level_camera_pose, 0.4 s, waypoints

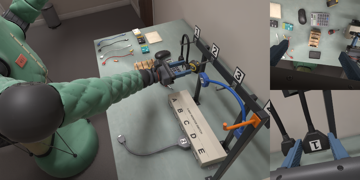R 158 558 608, 97 0 25, 25 1 -97, 54. L 99 302 870, 0 100 0, 17 0 -99, 110. Camera 775, -9 74 66, 99 12 0
R539640402597500525525501403054 L525576467500600500517500401110

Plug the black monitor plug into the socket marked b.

R527635399597500525525500403041 L525576468500600500517500401110
